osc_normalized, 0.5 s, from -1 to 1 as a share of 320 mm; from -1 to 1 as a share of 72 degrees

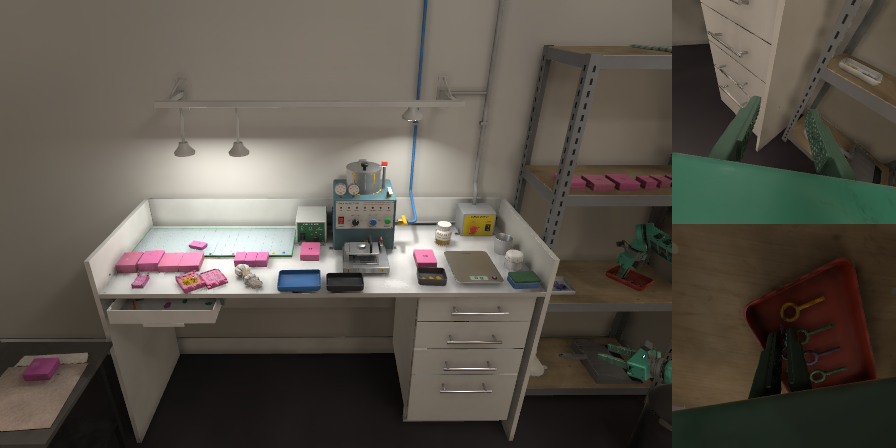R 273 -647 572, 14 -10 -98, -56 -83 0, 9. L 292 -44 611, 90 -33 -28, -34 -94 0, 58. Base. Camera 426 1376 1633, 49 -75 -44, -84 -54 0

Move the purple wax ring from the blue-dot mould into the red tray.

[-0.009, 0.014, 0.098, 0.020, 0.029, -0.001, 0.80, 0.000, 0.000, 0.000, 0.000, 0.000, 0.000, -0.11, 0.000, 0.000, 0.000]
